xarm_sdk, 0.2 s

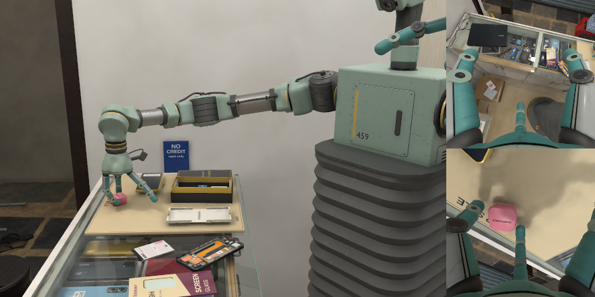R 556 -541 34, 1 -2 -100, 42 91 -1, 113, tips 0 -73 147, 98 56 127, -7 4 147. L 475 297 471, 68 -34 -65, -4 -90 43, 142, tips 0 82 147, 71 -41 147, -71 -41 147. Base. Camera 1065 596 552, -59 -75 -29, -78 62 0
right.set_servo_cartesian([555.9, -541.1, 34.0, -179.1, 0.9, 155.5])
right.set_gripper_position(676)
right.move_thumb(0.0, -73.5, 147.1)
right.move_index(97.5, 56.2, 126.7)
right.move_middle(-6.7, 3.6, 146.7)
left.set_servo_cartesian([475.0, 296.9, 471.2, 146.2, -38.9, 20.2])
left.set_gripper_position(850)
left.move_thumb(0.0, 82.0, 146.6)
left.move_index(71.1, -41.1, 146.5)
left.move_middle(-71.1, -41.0, 146.5)
base.move(0.0, 0.0, 0.0)

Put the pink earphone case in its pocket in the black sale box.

right.set_servo_cartesian([556.0, -541.0, 34.0, -179.1, 0.9, 155.4])
right.set_gripper_position(649)
right.move_thumb(0.0, -64.5, 149.1)
right.move_index(97.4, 56.8, 126.7)
right.move_middle(-6.9, 3.6, 146.9)
left.set_servo_cartesian([475.3, 296.8, 471.1, 146.3, -38.9, 20.2])
base.move(0.1, 0.0, 0.0)
